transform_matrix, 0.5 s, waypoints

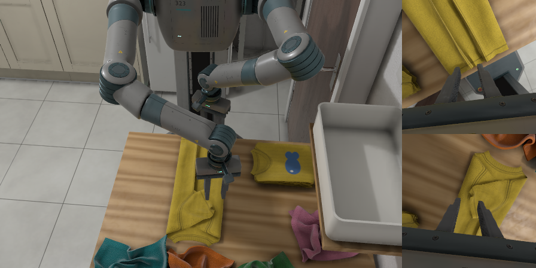R 649 72 91, 0 -5 -100, 16 -99 5, 40. L 352 53 67, -1 0 -100, -42 -91 0, 40. Base. Camera 1392 65 1184, -68 -3 -74, -4 100 -1
right matrix: 0.988 0.156 -0.001 0.649 0.156 -0.987 -0.047 0.072 -0.008 0.047 -0.999 0.091; gripper: 0.040
left matrix: 0.907 -0.422 -0.006 0.352 -0.422 -0.907 0.001 0.053 -0.006 0.001 -1.000 0.067; gripper: 0.040
base: 0.000 0.000 0.000

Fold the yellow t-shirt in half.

right matrix: 0.758 0.652 0.004 0.537 0.652 -0.758 -0.023 -0.008 -0.012 0.021 -1.000 0.089
left matrix: 0.603 -0.798 -0.001 0.353 -0.798 -0.603 0.000 0.091 -0.001 0.001 -1.000 0.068
